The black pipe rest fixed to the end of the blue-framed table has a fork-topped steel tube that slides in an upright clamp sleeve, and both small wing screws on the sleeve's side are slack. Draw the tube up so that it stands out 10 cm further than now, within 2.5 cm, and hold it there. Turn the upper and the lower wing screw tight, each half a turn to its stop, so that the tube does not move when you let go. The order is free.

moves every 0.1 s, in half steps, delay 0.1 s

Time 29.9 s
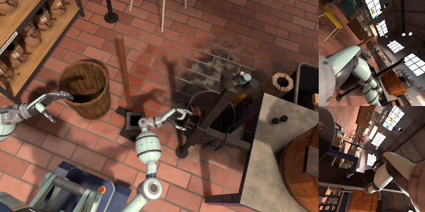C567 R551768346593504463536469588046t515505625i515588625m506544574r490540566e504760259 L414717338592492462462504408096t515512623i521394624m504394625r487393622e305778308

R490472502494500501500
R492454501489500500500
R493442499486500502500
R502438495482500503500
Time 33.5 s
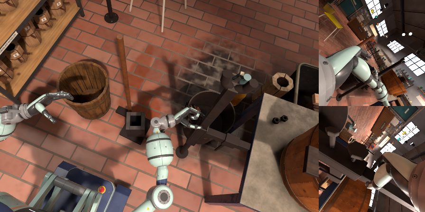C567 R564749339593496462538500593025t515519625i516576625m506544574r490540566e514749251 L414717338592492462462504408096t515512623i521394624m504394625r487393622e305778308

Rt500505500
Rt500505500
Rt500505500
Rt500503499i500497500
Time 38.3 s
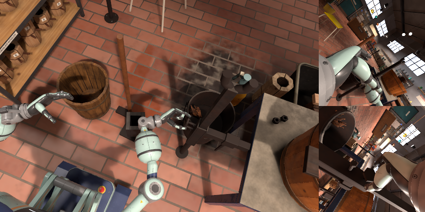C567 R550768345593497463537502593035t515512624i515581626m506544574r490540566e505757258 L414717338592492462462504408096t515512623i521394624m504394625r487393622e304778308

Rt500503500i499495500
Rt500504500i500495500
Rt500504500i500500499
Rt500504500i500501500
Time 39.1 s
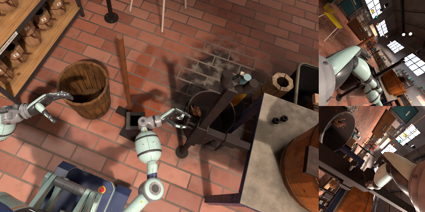C567 R550768345593497463537502593027t515520624i515579626m506544574r490540566e505757258 L414717338592492462462504408096t515512623i521394624m504394625r487393622e304778308

Rt502522495i503476495m500500497r500500497
R498498496497500499500t503531491i504469491
R498500496486500502500m500500497r500500497
R498500496474500505500t502531490i504469491m500500497r500500497
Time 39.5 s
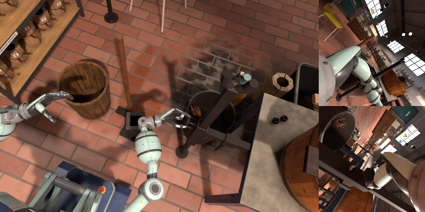C567 R550767345593496463537503593023t516522624i515576625m506544571r490540563e506757258 L414717338592492462462504408096t515512623i521394624m504394625r487393622e304778308

R497500497466498506500m500500497
R497500497464498507500t502530490m500500497r500500497
R498502496464498507500i503468490m500500497r500501497
R498502496464498507500
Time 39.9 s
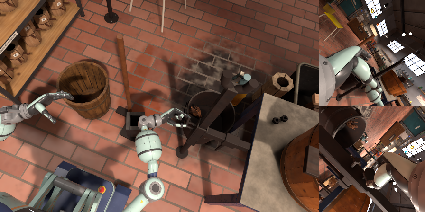C567 R550767345593490465536526590023t515522624i517577625m506544568r490540560e506756259 L414717338592492462462504408096t515512623i521394624m504394625r487393622e304778308

R496502495465496509500m500500497r500501498
R496500495465496509500
R496500495465496509500t505529491m500501497r500501498e491486515
R495500493466496508500
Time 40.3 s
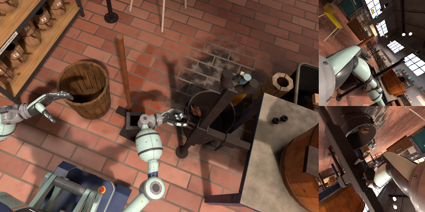C567 R550767345595486471532549581023t514523624i517577625m506544564r490541557e506754259 L414717338592492462462504408096t515512623i521394624m504394625r487393622e304778308

R495500493466494508500
R495500493465494509500
R495500493465494509500
R494500492467496510500
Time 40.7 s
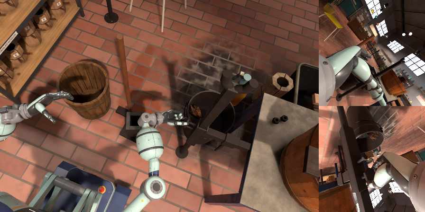C567 R550767345596484478527569567023t515523624i517577625m506545563r490542556e507751260 L414717338592492462462504408096t515512623i521394624m504394625r487393622e305778308

R494500492479496507500
R495500493
R495500493498500501500t506530490r500501500
hold
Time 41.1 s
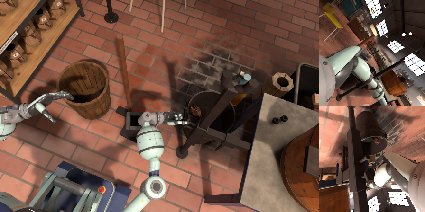C567 R550768345597484483523577559023t514523624i517577625m506545563r490542556e507749260 L414717338592492462462504408096t515512623i521394624m504394625r487393622e305778308

Rt505523494i501476494
Rt502508499i500492499
Rt500499500i501500500r500499500
Ri501500500
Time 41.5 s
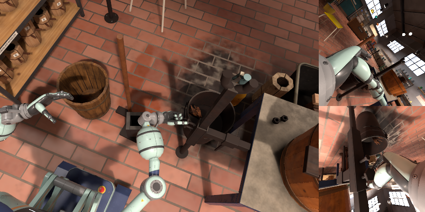C567 R550768345597484482523578558024t514522624i515577625m506545563r490543556e507749260 L414717338592492462462504408096t515512623i521394624m504394625r487393622e305778308

Rt500499500i501500500
Ri501500500
Rt500497500i500502500
Rt501492500i500506500m500499503r500499503
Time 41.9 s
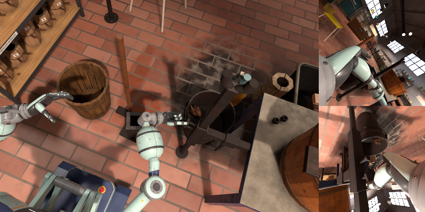C567 R550768345597484482523578558027t513520624i517579626m506545563r490542556e507749260 L414717338592492462462504408096t515512623i521394624m504394625r487393622e305778308

Rt501488500i499511500m500499507r500499505
Rt501488500i499510500m500498507r500498506
Ri499505500m500499507r500499506
Ri499500500m500500505r500500505
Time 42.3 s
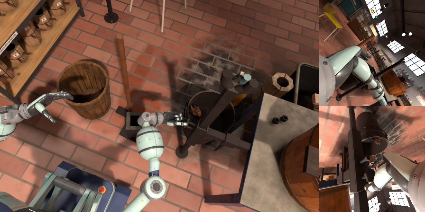C567 R550768345597484482523578558043t514508624i516590626m506543569r490540561e507749260 L414717338592492462462504408096t515512623i521394624m504394625r487393622e305778308

Ri500498500
R496496500i500497500m500501502r500500502
R490494502502500499500
R490484502510502498500
